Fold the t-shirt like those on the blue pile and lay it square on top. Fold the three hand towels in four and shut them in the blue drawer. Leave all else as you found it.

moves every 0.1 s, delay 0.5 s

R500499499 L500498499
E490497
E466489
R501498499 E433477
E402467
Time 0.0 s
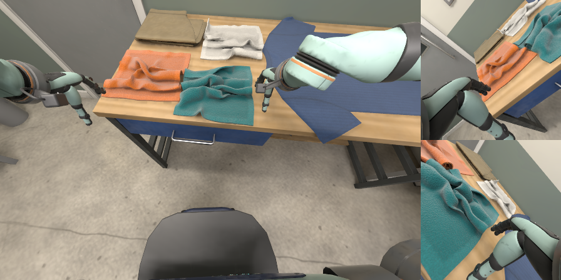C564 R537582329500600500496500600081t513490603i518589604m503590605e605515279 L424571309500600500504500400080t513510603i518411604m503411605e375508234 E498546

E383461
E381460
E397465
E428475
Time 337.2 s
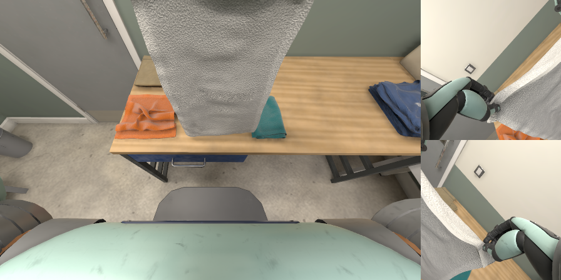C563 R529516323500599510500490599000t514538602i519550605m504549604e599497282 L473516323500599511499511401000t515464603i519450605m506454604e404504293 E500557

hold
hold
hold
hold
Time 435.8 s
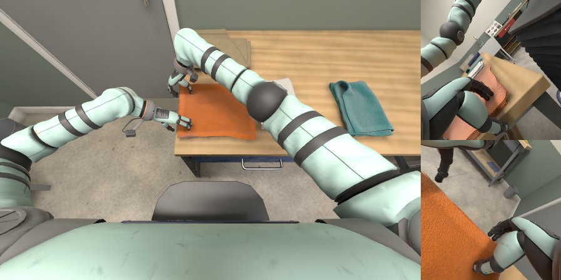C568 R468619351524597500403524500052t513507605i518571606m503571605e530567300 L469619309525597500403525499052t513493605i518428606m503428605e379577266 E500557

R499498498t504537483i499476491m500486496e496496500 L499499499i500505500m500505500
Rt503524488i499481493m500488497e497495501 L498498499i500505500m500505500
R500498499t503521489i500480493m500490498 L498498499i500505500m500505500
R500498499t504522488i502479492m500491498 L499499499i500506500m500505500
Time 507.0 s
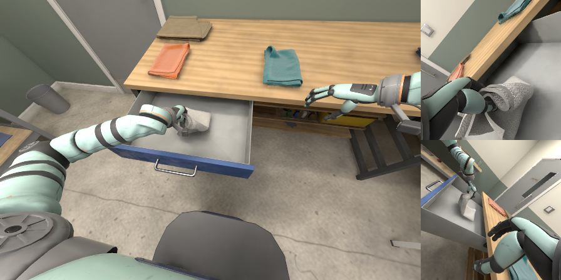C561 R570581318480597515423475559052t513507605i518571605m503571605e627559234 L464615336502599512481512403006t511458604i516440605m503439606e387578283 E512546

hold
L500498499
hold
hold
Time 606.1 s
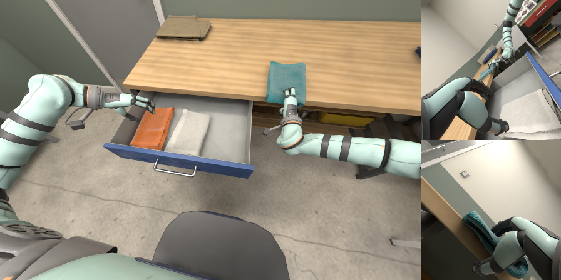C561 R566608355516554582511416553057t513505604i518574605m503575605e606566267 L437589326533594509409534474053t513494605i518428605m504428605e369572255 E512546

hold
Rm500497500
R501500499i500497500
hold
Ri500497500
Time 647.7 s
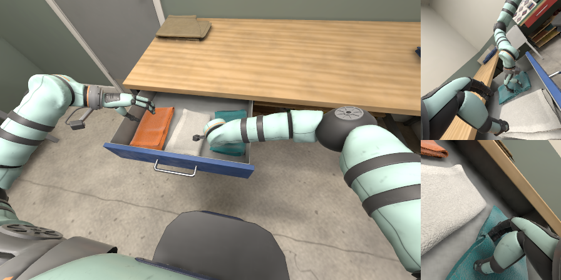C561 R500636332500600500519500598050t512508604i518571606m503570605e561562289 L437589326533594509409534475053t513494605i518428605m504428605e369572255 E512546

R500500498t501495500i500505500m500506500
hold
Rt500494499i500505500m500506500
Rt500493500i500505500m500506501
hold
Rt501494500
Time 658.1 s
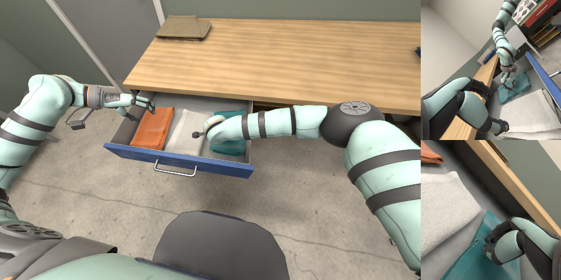C561 R500631334501600503519496598016t514532601i518558605m504564605e562559289 L437589326533594509409534474053t513494605i518428605m504428605e369572255 E512546

R501500499t501493499
Rt501495499
Rt501497500i500501500
hold
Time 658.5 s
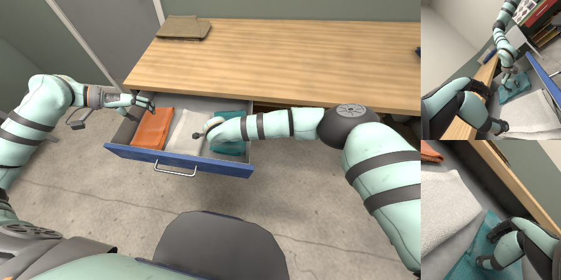C561 R500633334501600505519495598037t512514605i518564606m504564605e561561289 L437589326533594509409534474053t513494605i518428605m504428605e369572255 E512546

Rt500500501
hold
Rt500501500
R501500499t500502500
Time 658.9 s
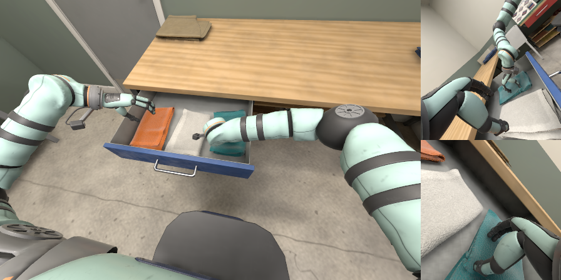C561 R500634334501600505518495598050t513506604i518569606m504570605e561561289 L437590326533594509409534474053t513494605i518428605m504428605e369572255 E512546

R501501499501501500500
R501501499t500502500
R501502499t500506500i500497500m500498500
Rt501513499i500493499m500496499
Rt501520498i500488499m500493499
Rt501515499i500491499
Rt500508499m500495500
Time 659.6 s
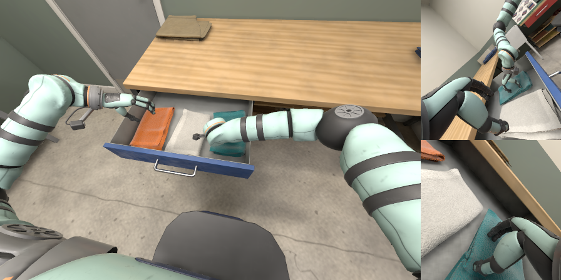C561 R500634334501600505519495598051t513506604i518570606m504570605e561561289 L437590326533594509409534474053t513494605i518428605m504428605e369572255 E512546

Rt500502500i500497500m500495500
Rt500499500i500499500
R500501500
R500503500t500498500
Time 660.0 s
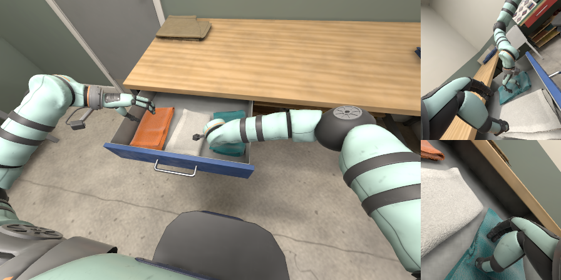C561 R500635334501600505519495598038t513515604i518564605m504567605e561562289 L437590326533594509409534475053t513494605i518428605m504428605e369572255 E512546

R501503499t500499501
R501504498t500499501m500500501
Rt500498501
R501503499
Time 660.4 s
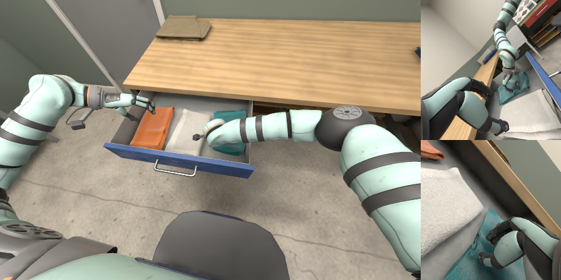C561 R500635334501600505519495598026t513521603i518559605m504561605e561562289 L437590326533594509409534475053t513494605i518428605m504428605e369572255 E512546

Rm500499500
hold
hold
R501503498t501496501i500502501m500501500
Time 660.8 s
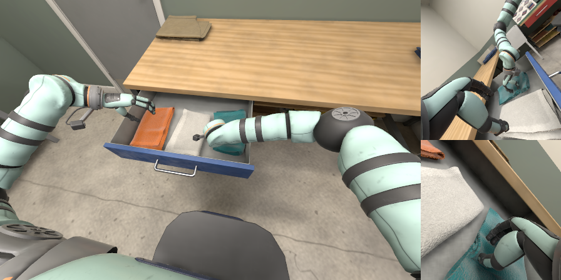C561 R500636335501600505519495598027t512520604i518559605m504560605e560563289 L437590326533594509409534475053t513494605i518428605m504428605e369572255 E512546

R501503497500500500500t501497501
R500503497t500491501i500508500m500507500
R500503497t500496501i500502500m500502500
R500503496t500488501i500507500m500507500
Rt501490501i500502500m500502500
R500503496t501482501i500508500m500507500
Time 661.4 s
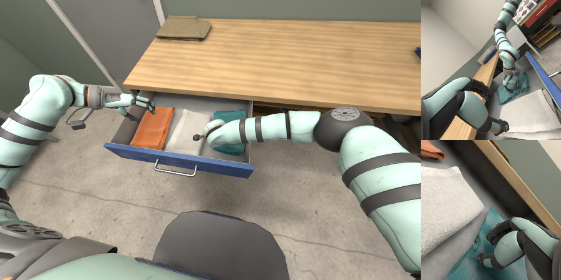C561 R500636335501600505519495598028t512520604i518560605m504561605e561563289 L437590326533594509409534475053t513494605i518428605m504428605e369572255 E512546

R500503496t501486501i500503500m500502500
R500503496t501479500i500508500m500508500
R500503496499500501500t501483500i500503500m500504500
R501504496t502477499i499509499m500509500
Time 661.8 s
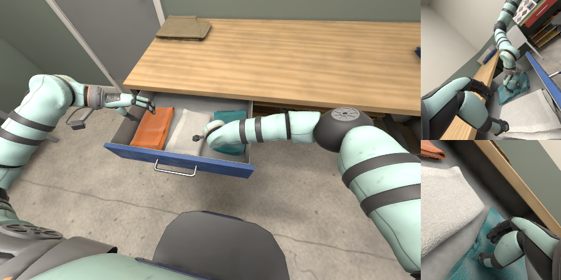C561 R499636334501600505519495598033t512520604i518565605m504566605e560563289 L437590326533594509409534475053t513494605i518428605m504428605e369572255 E512546

R501504496t502481498i499506499
R500504496t502477496i499512498m500512499
R500504496i500509499
R500503496t502481496i500513499m500514499
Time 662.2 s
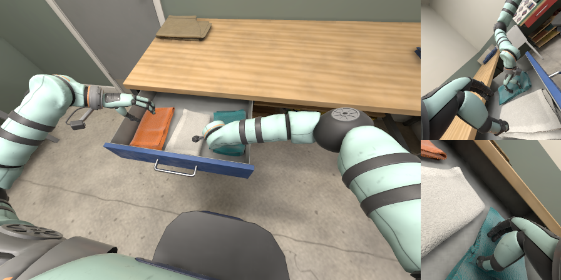C561 R499636333501600504519495598045t512513604i518571606m504570605e561563289 L437590326533594509409534475053t513494605i518428605m504428605e369572255 E512546

R500503496m500510499
R500503496t501489496i501510498m500513499
Ri501507497m500511499
R501502497t500497498
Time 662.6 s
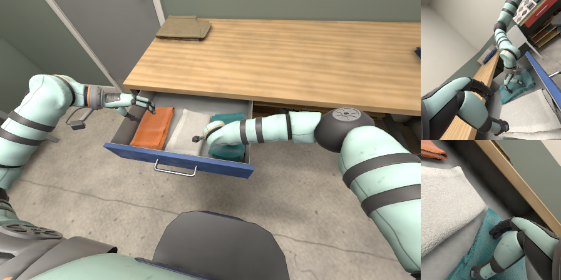C561 R499636332500600503519497598072t513495603i517579604m504579605e561563289 L437590326533594509409534475053t513494605i518428605m504428605e369572255 E512546

Rt500502501i501501499m500504500
Rt499518506i500491503m500492502
Rt499530508i500483505m500486503
Rt499537507i499480504m500484502
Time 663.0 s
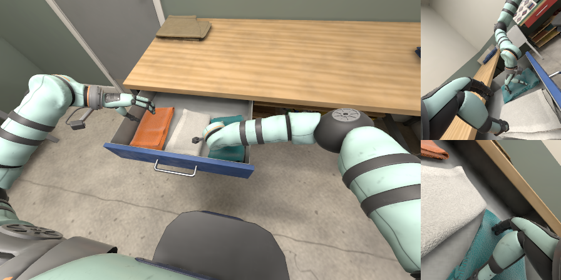C561 R499637331500600503519497598081t514481600i517592603m504591604e561563289 L437589326533594509409534475053t513494605i518428605m504428605e369572255 E512546

Ri500485502m500487500
Rt501518503i500495501m500494500
Rt501509501i500502499
Rt501502500i500506498m500501500
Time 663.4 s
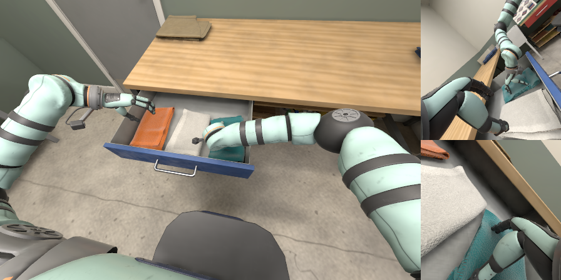C561 R499637331500600503519497598081t514483601i518587605m504593605e561563289 L437589326533594509409534475053t513494605i518428605m504428605e369572255 E512546

Rt501499500i500507498m500501500
R501504499t501498500i500508498m500502500
R501501499500500499500t501497500i500509498
R501496499t501496499m500502500e498495501
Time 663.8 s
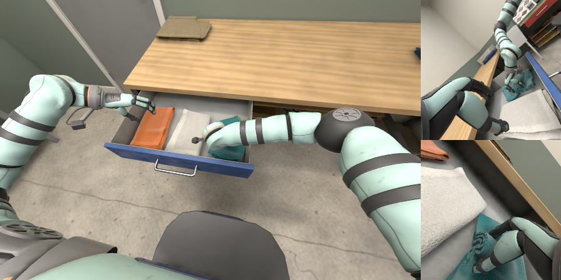C561 R499636331500600503519497598058t512504606i517570608m504579606e561563289 L437590326533594509409534475053t513494605i518428605m504428605e370572256 E512546

R501490498500500500500t501495499i501507498
R501485498499500501500
R501483499498500501500t500497499i501506498
R501481500497500500500t500492498i500510497m500506499
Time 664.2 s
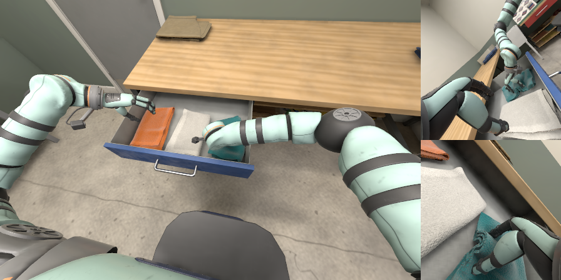C561 R499636331500600503519498598062t512503606i517574608m504581606e561563289 L437590326533594509409534475053t513494605i518428605m504428605e369572255 E512546

R501481500497500500500
R502482500498500500500m500505500
R503482501498500501500
R503482502497500501500
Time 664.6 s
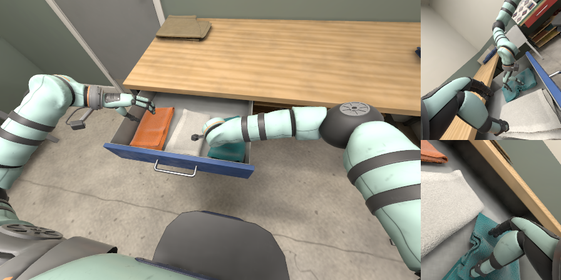C561 R499631331500600500519500598069t513498606i518577607m504582606e562560289 L437590326533594509409534474053t513494605i518428605m504428605e369572255 E512546

R503482502497500500500
R504483501497500500500
R504487501
R502490501499500501500
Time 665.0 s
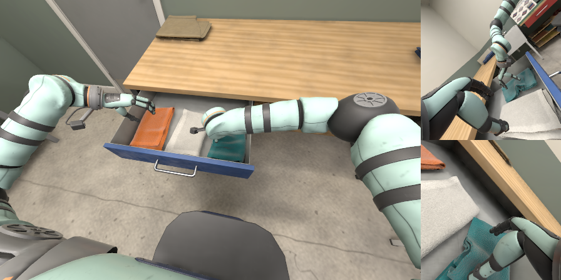C561 R499624331500600496519504598081t513491604i517583606m504588605e564555290 L437590326533594509409534475053t513494605i518428605m504428605e369572255 E512546

R501494500
hold
hold
R500499497t500501500m500499500 L504500500
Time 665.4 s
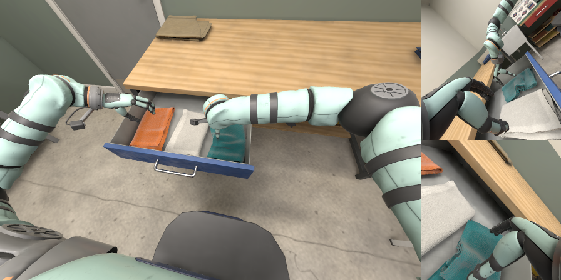C561 R501617332499600492519508598081t513491604i517584606m504588605e566550290 L437590326533594509409534475053t513494605i518428605m504428605e369572255 E512546

R500499495499500500500t500502501i500502500m500498500 L508502502500500501500t500499500
R500499494t500506502m500499500 L512503504500500502500t500494500i500503500m500502500
R499499494498500500500t500503501m500498500 L514504505501500502500t500498500i500502500
R498499492t500505501m500499500 L516505506501500502500t500491500i500506500m500503500
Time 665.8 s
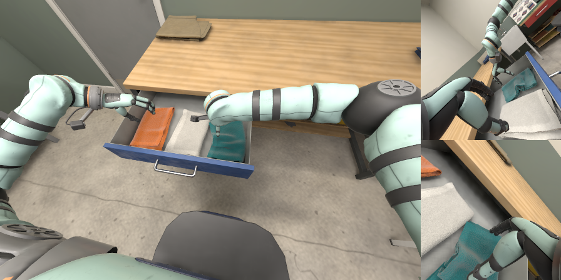C561 R501615332498600491519509598081t513491604i517584606m504588605e566549290 L437590326533594509409534475053t513494605i518428605m504428605e369572255 E512546

R498499491498500500500t500515502i500493502m500495500 L519506507501500502500t500500499i500502500
R498500490498500501500t500502500i500496500 L521507508501499503500t500496500i500503500
R498500490498500501500t500501499i500497500m500496500 L522507508501499503500t500502500i500500499m500502500
R498500490497500501500i500501499m500495500 L523507508501500503500i500500499
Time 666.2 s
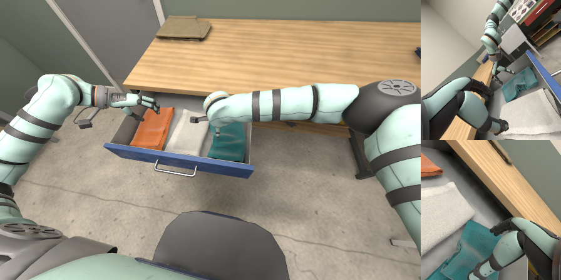C561 R501615331498599490519510598079t513494605i517585606m504587605e566549290 L441591328531595509409532475050t513491605i518429605m504428605e370572257 E512546

R498500489t500499499i500501498m500495500 L524507507500500502500t500501500i500501500m500502500
R497501489498500500500t500502499i500498498m500495500 L523508507500499502500
R497501489497500500500t500508501i500501500m500498500 L523508507501499503500t500499500i500502501m500502500
R498501489497500501500t501523499i500492501m500493499e498499501 L524507507501500503500t500493500i500504500m500502500
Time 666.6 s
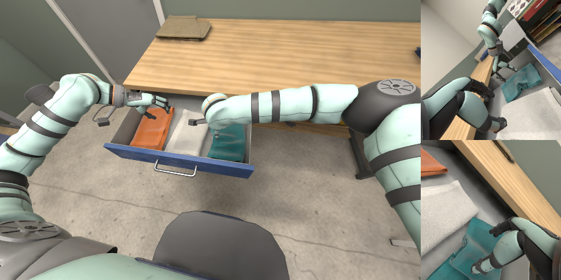C561 R499616327498599487519514597067t513502606i517580607m504583605e566549290 L449595331527596510408529474043t513488604i518432605m504430605e374574264 E512546

R498501489498500501500t500503500i500499499m500496500 L525507506501500503500t500498500i500502500
R498502490498500501500t500500499i500494498m500495500 L525508505501500503500t500492499i500505499m500503499
R498502490497500500500t499495499i500497498m500496500 L525508505501500503500t501485497i500511498m500506499
R498503490497500500500t500503500i500503500m500499500 L525509504501499502500t500499500i500501500m500501500
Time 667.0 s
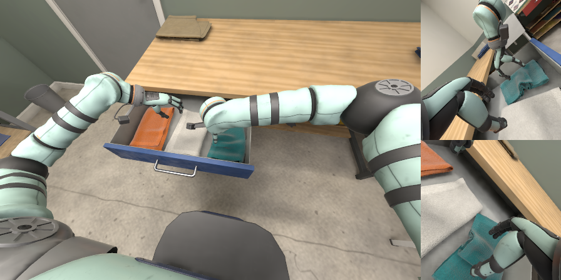C561 R498617323497598483519517597064t513501605i517577606m504577605e565549291 L459599335523597510407525474043t513489605i518433605m504432605e379576272 E512546

R498504490498500501500t501517498i500496501m500495499 L524509503501499502500t500495499i500504500m500503500
R498504491498500501500t500503500i500495500m500496500 L524509503501500503500t499507501i500495501m500500501
R498505492497500501500t500501500m500495500 L524510503501500503500t500504501i500498501m500502501
R499506492t499498500i500500499m500500501 L522512502501500503500
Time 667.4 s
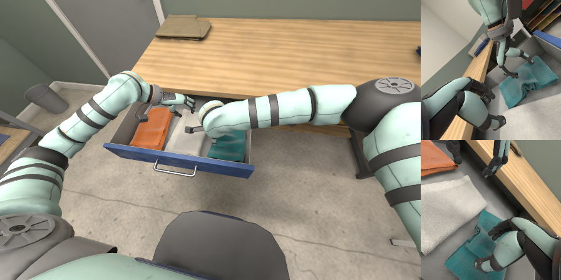C561 R497618318496598479519521596051t513509605i517573605m504572605e565548290 L470603338518598511406521474034t513483604i518437605m504435605e386579280 E512546

R499506493498500500500t500512498i500497500m500497500 L521513501501499503500t500501500i500501500m500502500
R499506494497500500500t500500501m500498500 L520514501501499503500t500499500
R499507495t500502501i500495500m500495500 L519515500501500503500t500499500e521512503
R499508496498500501500i500495500m500495500 L518516499501500503500t500493499i500505499m500503499
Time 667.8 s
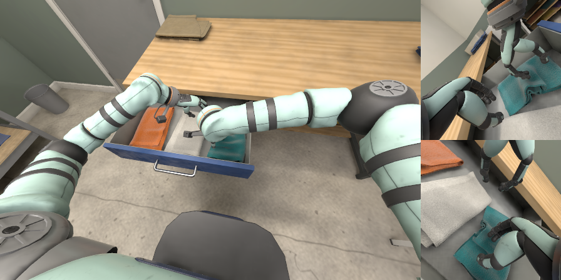C561 R495620314495597475519525595038t513518604i517569606m504568605e564549291 L480608341514598512405517474028t513479604i518440605m504438605e394582286 E512546

R500508496498500501500t500502500i501495500m500495500 L516518499501500502500t500498500i500502500m500502500
R500508497498500501500i500495500m500495500 L514519499501500502500t500493499i500504499m500503499
R500507498498500501500t500504500i500495500m500495500 L512518499501500503500t501485496i499509498m500506499
R500506498498500500500t500502500m500498500 L510515499t500498500i500501500m500501500
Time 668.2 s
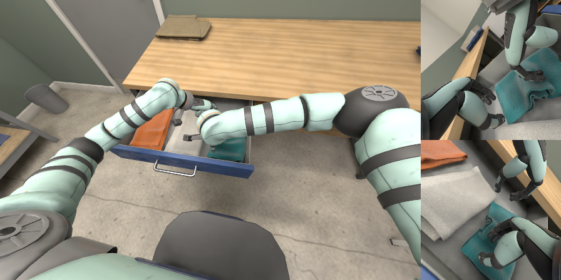C561 R495624312495596472519529594033t513520604i517566606m504565605e563552290 L489615342510599513404513473029t513482604i518440605m504440605e403586290 E512546

R500505498t501511497i500493498m500497499 L508513498501499502500t501493498i500505499m500503499
R500504498499500501500t500502500i500498500m499498500 L507510498t499509503i500495502m500498501
R501503499499500501500t500508498i500494499m500497499 L505507499500500501500t500507502i500497501
R501501499t501517494i500488497m500494498 L503504499i500496501
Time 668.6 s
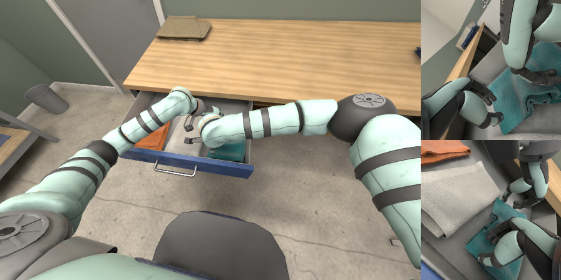C561 R494628311494595469518532593027t513520605i518561605m504559605e563555290 L496625342506599514404509474021t513477604i518443605m504442605e410591290 E512546

Rt500501500i500499500m500499500 L501500499
Rt500493502i500503501m500501501 Lt500501500
Ri500507502
hold
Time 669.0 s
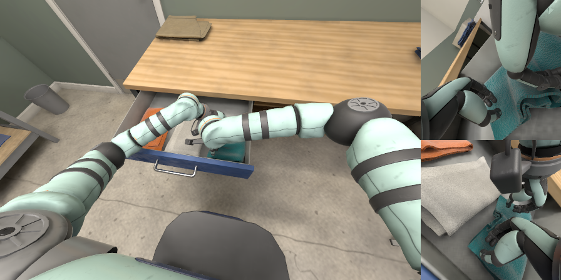C561 R494631310494594466518534592017t513526604i517555605m504556605e563557290 L499631342503599514404507473015t513473604i518446605m504444605e415594290 E512546

R501500499 L500500499500500501500
R500501499 L501501500499500502500
R500502499 L501502500498499503500
R501502499 L501502500498499503500
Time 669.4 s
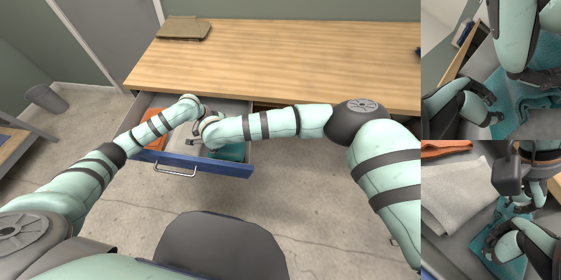C561 R494631310494594466518534592012t513529604i517553605m504554605e563558290 L499632342503599514404507473022t513478605i518443605m504443605e415595290 E512546

R500502499 L501502500498500503500
R500502499 L501502500498500504500
R500502499 L501502500498500503500
R501501500 L500502500498499502500
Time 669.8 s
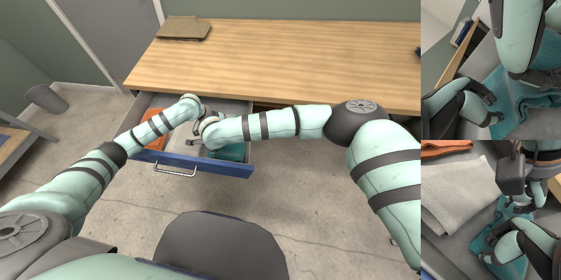C561 R494632310494594466518534592018t513524605i518555605m504555605e563558289 L499632342501599513404504473022t513478605i518443605m504443605e416594290 E512546

R501500500
L500498500500500501500
hold
hold
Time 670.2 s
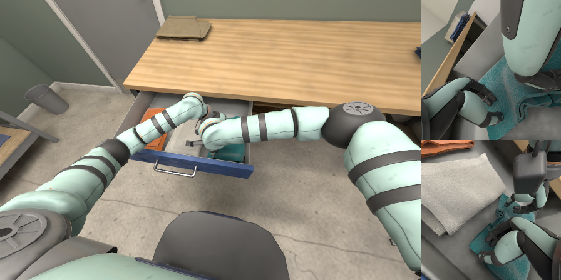C561 R494634310494594466518534592018t513524605i518555605m504555605e562559289 L499634342496599510404499472022t513478605i518443605m504443605e418593292 E512546

hold
R500501499m499501501 L501500499
R500502499 L501502499
R500503499 L500503499
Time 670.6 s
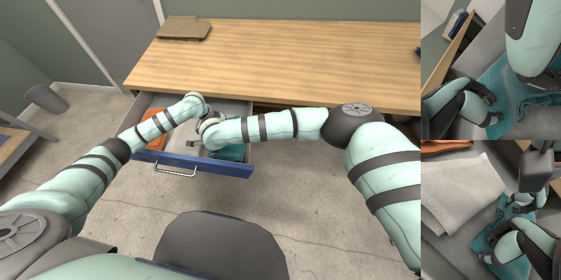C561 R494634311494594466518534592018t513524605i518555605m504555605e562560289 L499635343494599508404496472022t513478605i518443605m504443605e419593293 E512546

R501503498i501501501 L500503499
Rm500502501 Lm499500500
hold
R500501499i500502500m500503500
hold
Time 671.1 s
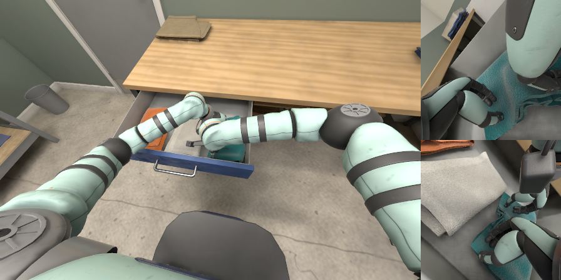C561 R494635311494594466518534592018t513524605i517554605m503554605e562560289 L499636343494599508404496472022t513478605i518443605m504443605e419593293 E512546

Rm500504501 L500500499t500501500
hold
Ri500503501 L500501499i501499501
Rm500504502
Rm500505502
Lt499501500m500499501
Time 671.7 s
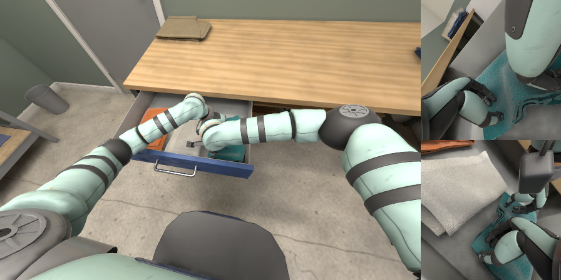C561 R494636311494594467518534592018t513524605i518554605m503554605e562561289 L499637343494599509404497472021t513478604i517444605m503444605e419594293 E512546

Li500498500
hold
Lm501499500
Ri501503500
Rm501505501 L500500500499501500500
L501500501i501498500
L502500503500502500500t500502500
Ri500503501m500505502 L502501504500503500500i500497501m500498501
L502501504500503500500m499498501
L503500505501503500500
R500501499500499500500 L503500506501503500500
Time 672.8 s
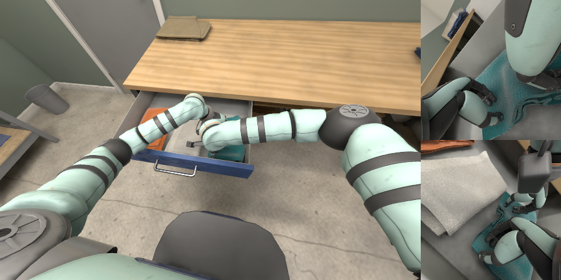C561 R494636311494594467518534592018t513524605i518555605m503554605e562561289 L499637343494600508404497472021t512478604i518444605m504443605e420593293 E512546

L503501506501504500500
Rm499505502 L503501506501504500500
Ri500502501 L503500506501503500500t501500500
L503500506501503501500i500497500
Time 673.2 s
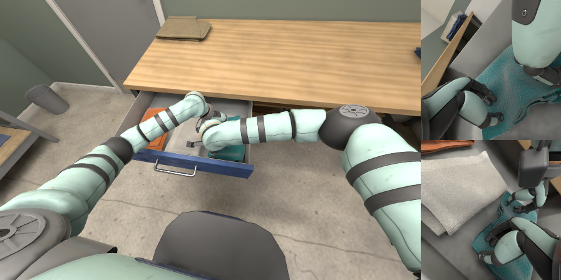C561 R494636311494594467518534592019t513524605i518555605m504555605e562561289 L500637345495600508403497476022t512479604i518444605m504443605e421593294 E512546

L503501505501503501500
R501501499 L503501505501504500500t500501501
Ri500503500 L503500506501504500500i500496501
L502500506501503500500t499500501
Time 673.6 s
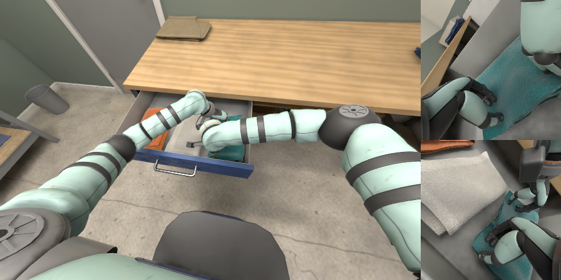C561 R494636311494594467518534592019t513524605i518555605m504555605e562561289 L501637348496599510402498481022t512479604i518444605m503443605e423592295 E512546

L503501506501503500500m500499500
Ri500502500m500503501 L503501507502503500500
Ri500501500 L503500507502504500500
Rm500502501 L503501506501503500500i500498501
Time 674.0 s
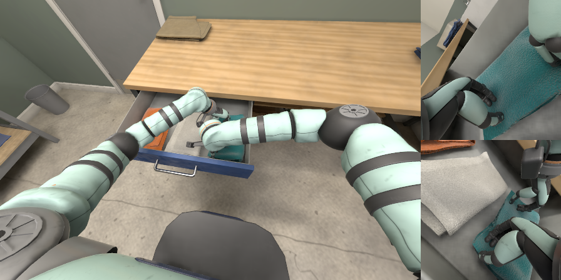C561 R494636311494594467518534593019t513524605i518555606m503556605e562561289 L502637350496599512401498486022t514478604i518443605m503443605e426591297 E512546

L502501506501503500500t498499499
Ri500500501m500501501 L502500505
L502501504501501501500
L501501502501501501500i499498500
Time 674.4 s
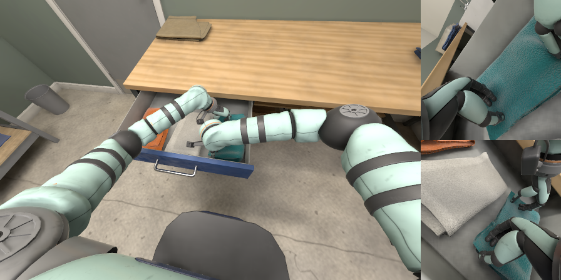C561 R494636311494594467518533593020t513524605i518556605m503557606e562561290 L504637353497599514400499491023t514479605i518442605m503443605e429590298 E512546

Rm500500501 Lm500499501
Rm500499500 L500501501500500500500
hold
Ri500500499
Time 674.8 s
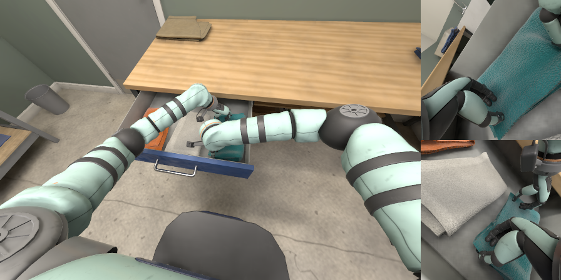C561 R494636311494594467518533593020t513524605i518556605m503557606e562561289 L504637356498599515400499496023t513478605i518443606m503443605e431589299 E512546

R500500498m500499500 L500499499
R500499498498501501500 L500498499
R500497498m500499500 L500496498i500498500
R500494498t500499500 L499493497
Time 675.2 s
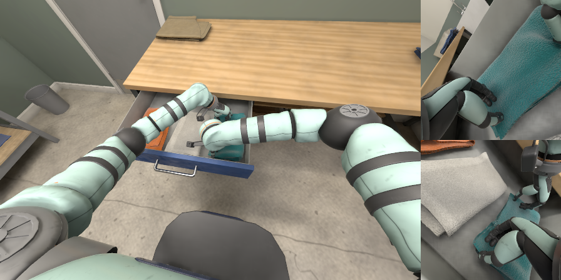C561 R494636311494594467518533593020t513524605i518556606m503557606e562561289 L505637356498599515400499497022t512478604i518443606m504443605e432589299 E512546

R501490498 L499491497
R502487498501499500500i500501501 L498489497t501500500
R503484499502499500500t500499500m500500499 L497485497500499499500i500501500m500500499
R504480499502498500500i500501500m500501500 L495483496499499498500m500501499
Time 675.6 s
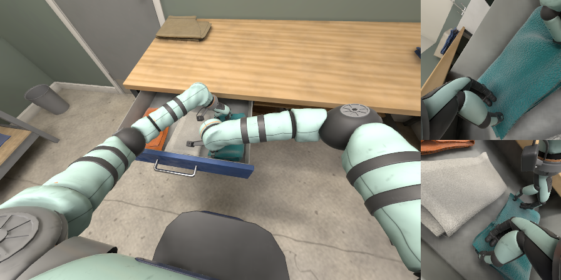C561 R494635311494594467518534592020t513524605i518555605m503556606e562561289 L505636356498599515400499497022t512478604i517443605m504443605e431589299 E512546

R507476500503498500500t500498500i500501500m500502500 L494480494499499497500i500502500
R509473500504498500500t500500499i500500499m500501500 L492477494499499497500
R511472500504497500500t500497500i500502500m500503500 L489476493499499497500
R513472500504497500500t500499500i500501500m500501500 L487476492499499497500
